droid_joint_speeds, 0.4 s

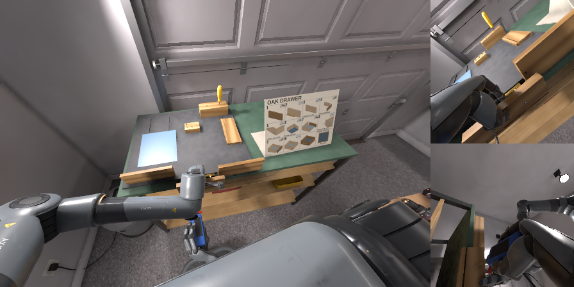R joints -3 26 -80 72 -130 -85 79, 271 5 -8, 98 -15 10, 7 82 57, 36, tips 17 20 123, 26 71 125, 6 75 125, -14 68 121. L joints 57 33 -96 115 15 -77 100, 428 -66 30, -1 -1 -100, -98 20 1, 11, tips 17 -33 123, 25 -61 124, 6 -61 124, -14 -60 121. Torso joints 723. Base. Camera 124 -26 635, 62 -22 -75, -33 -94 0

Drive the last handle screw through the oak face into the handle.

[0.00, 0.00, 0.00, 0.00, 0.00, 0.00, 0.00, 0.77, 0.001, 0.000, 0.002, 0.000, 0.000, 0.000, 0.000, 0.000, 0.000, 0.000, 0.000, 0.000, 0.00, 0.00, 0.00, 0.00, 0.00, 0.00, 0.00, 1.00, 0.000, 0.000, 0.000, 0.000, 0.000, 0.000, 0.000, 0.000, 0.000, 0.000, 0.000, 0.000, 0.000, 0.000, 0.000, 0.000]
